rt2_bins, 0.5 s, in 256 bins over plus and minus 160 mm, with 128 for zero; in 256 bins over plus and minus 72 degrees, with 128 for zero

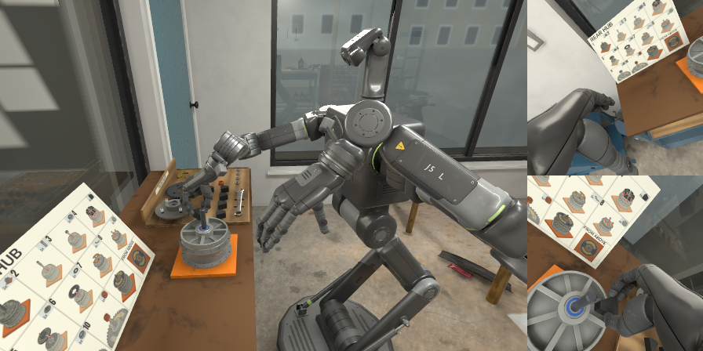R 530 -16 144, 0 0 -100, 98 -18 0, 24, tips 14 28 125, 24 66 125, 6 67 126, -10 43 56, -22 41 51. L 359 365 301, 0 -1 -100, -100 0 0, 96, tips 15 12 123, 21 -106 124, 4 -106 125, -13 -107 122, -28 -104 102. Base. Camera 511 765 617, -21 -88 -43, -97 23 0

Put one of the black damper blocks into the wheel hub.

0 127 129 109 128 128 123 232 128 128 128 128 128 128 128 128 128 128 128 128 128 128 128 128 128 128 128 128 128 0 128 128 128 128 128 128 128 128 128 128 128 128 128 128 128 128 128 128
